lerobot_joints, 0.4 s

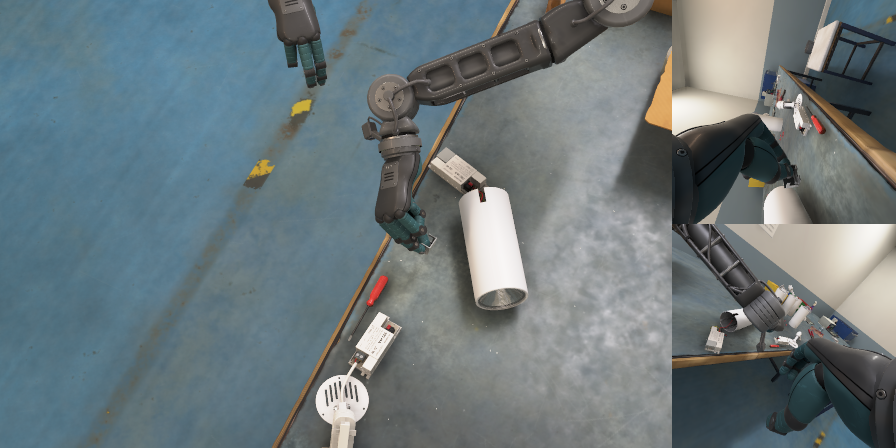R joints 67 46 -100 127 17 -52 67, 422 -27 167, 14 11 -98, 78 60 18, 59, tips 15 10 124, 24 83 125, 7 84 125, -10 40 66. L joints 44 31 -77 84 -14 -79 55, 609 241 73, 23 66 -72, -97 10 -21, 0, tips 15 -42 125, 16 -54 125, 7 -45 63, -10 -43 56. Torso joints 409. Base. Camera 1242 498 1352, -42 -27 -87, -42 90 -8
{"right_j1.pos": 67.3, "right_j2.pos": 46.0, "right_j3.pos": -100.5, "right_j4.pos": 126.7, "right_j5.pos": 17.2, "right_j6.pos": -52.1, "right_j7.pos": 67.3, "right_grip.pos": 61, "right_thumb_x.pos": 14.6, "right_thumb_y.pos": 9.7, "right_thumb_z.pos": 124.4, "right_index_x.pos": 23.8, "right_index_y.pos": 83.3, "right_index_z.pos": 125.4, "right_middle_x.pos": 6.6, "right_middle_y.pos": 83.8, "right_middle_z.pos": 125.4, "right_ring_x.pos": -9.8, "right_ring_y.pos": 40.3, "right_ring_z.pos": 65.9, "left_j1.pos": 43.7, "left_j2.pos": 31.2, "left_j3.pos": -77.3, "left_j4.pos": 84.2, "left_j5.pos": -13.5, "left_j6.pos": -78.8, "left_j7.pos": 54.7, "left_grip.pos": 0, "left_thumb_x.pos": 15.4, "left_thumb_y.pos": -42.4, "left_thumb_z.pos": 124.7, "left_index_x.pos": 16.2, "left_index_y.pos": -54.4, "left_index_z.pos": 125.3, "left_middle_x.pos": 6.8, "left_middle_y.pos": -45.3, "left_middle_z.pos": 62.6, "left_ring_x.pos": -9.9, "left_ring_y.pos": -42.7, "left_ring_z.pos": 55.7, "t1.pos": 409.5, "forward.pos": 0.0, "left.pos": 0.0, "turn_left.pos": 0.0}

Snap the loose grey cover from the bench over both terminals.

{"right_j1.pos": 67.3, "right_j2.pos": 45.9, "right_j3.pos": -100.5, "right_j4.pos": 126.7, "right_j5.pos": 17.2, "right_j6.pos": -52.0, "right_j7.pos": 67.3, "right_grip.pos": 61, "right_thumb_x.pos": 14.8, "right_thumb_y.pos": 9.2, "right_thumb_z.pos": 124.4, "right_index_x.pos": 23.8, "right_index_y.pos": 83.8, "right_index_z.pos": 125.3, "right_middle_x.pos": 6.6, "right_middle_y.pos": 83.9, "right_middle_z.pos": 125.4, "right_ring_x.pos": -9.8, "right_ring_y.pos": 40.3, "right_ring_z.pos": 66.0, "left_j1.pos": 44.3, "left_j2.pos": 27.1, "left_j3.pos": -83.0, "left_j4.pos": 78.3, "left_j5.pos": -13.7, "left_j6.pos": -75.1, "left_j7.pos": 47.4, "left_grip.pos": 0, "left_thumb_x.pos": 17.0, "left_thumb_y.pos": -50.6, "left_thumb_z.pos": 122.1, "left_index_x.pos": 17.3, "left_index_y.pos": -45.5, "left_index_z.pos": 122.1, "left_middle_x.pos": 6.8, "left_middle_y.pos": -45.3, "left_middle_z.pos": 62.4, "left_ring_x.pos": -9.9, "left_ring_y.pos": -42.3, "left_ring_z.pos": 55.9, "t1.pos": 409.3, "forward.pos": 0.0, "left.pos": -0.1, "turn_left.pos": 0.0}
